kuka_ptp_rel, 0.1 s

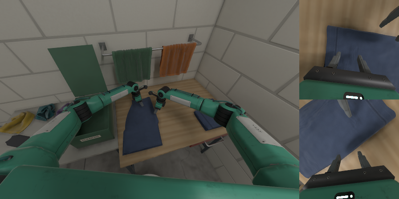R joints 66 16 -86 69 76 -67 -26, 660 -11 878, 2 22 -97, 98 -19 -2, 55. L joints 61 22 -74 61 73 -66 -38, 734 121 874, 12 -26 -96, -95 -31 -3, 55. Torso joints 764. Base. Camera 137 6 1555, 68 5 -73, 7 -100 0

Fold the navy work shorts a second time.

R: PTP_REL {A1 0.15, A2 -0.87, A3 0.65, A4 -3.72, A5 1.36, A6 0.03, A7 -5.58}
L: PTP_REL {A1 0.48, A2 -0.88, A3 -0.64, A4 -1.43, A5 1.57, A6 -0.69, A7 -4.17}
